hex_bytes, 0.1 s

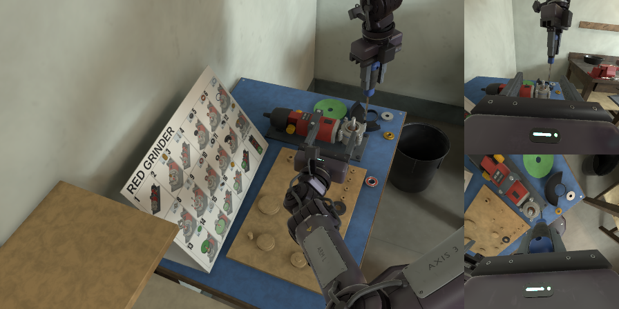R 265 676 794, 4 100 -5, 88 -1 47, 33. L 154 706 658, 43 -1 90, 90 0 -43, 75. Base. Camera 898, -9 75 66, 99 12 0

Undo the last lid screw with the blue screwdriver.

8007FE8007D4802533FF1800800800800800800509800800800
